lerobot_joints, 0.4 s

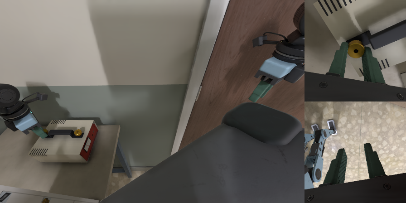R joints 109 109 -63 134 112 -114 28, 198 -468 310, 0 0 -100, 0 -100 0, 30. L joints 94 29 -82 70 80 -90 -30, 583 210 119, 0 0 -100, -94 -34 0, 25. Torso joints 489. Base. Camera 121 -42 565, 61 -36 -70, -51 -86 0
{"right_j1.pos": 109.4, "right_j2.pos": 109.4, "right_j3.pos": -63.4, "right_j4.pos": 133.6, "right_j5.pos": 111.6, "right_j6.pos": -113.6, "right_j7.pos": 28.2, "right_grip.pos": 27, "left_j1.pos": 94.3, "left_j2.pos": 28.7, "left_j3.pos": -81.6, "left_j4.pos": 69.6, "left_j5.pos": 80.4, "left_j6.pos": -90.3, "left_j7.pos": -29.9, "left_grip.pos": 22, "t1.pos": 488.8, "forward.pos": 0.0, "left.pos": 0.0, "turn_left.pos": 0.0}

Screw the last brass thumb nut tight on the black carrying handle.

{"right_j1.pos": 109.4, "right_j2.pos": 109.4, "right_j3.pos": -63.4, "right_j4.pos": 133.6, "right_j5.pos": 111.5, "right_j6.pos": -113.6, "right_j7.pos": 28.2, "right_grip.pos": 27, "left_j1.pos": 95.5, "left_j2.pos": 27.9, "left_j3.pos": -83.7, "left_j4.pos": 67.9, "left_j5.pos": 81.9, "left_j6.pos": -89.1, "left_j7.pos": -78.1, "left_grip.pos": 0, "t1.pos": 488.9, "forward.pos": 0.1, "left.pos": 0.1, "turn_left.pos": 0.0}
